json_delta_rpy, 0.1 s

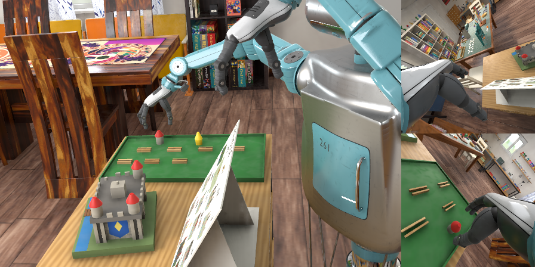R 328 -736 85, 0 0 -100, 94 -33 0, 72, tips 15 3 125, 24 90 126, 7 90 125. L 433 99 475, 0 0 -100, -100 0 0, 96, tips 15 12 123, 21 -106 124, 4 -106 125. Base. Camera 859 812 734, -38 -84 -40, -89 44 -8

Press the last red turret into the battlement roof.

{"right": {"position": {"x": -0.3, "y": 0.4, "z": -0.6}}}
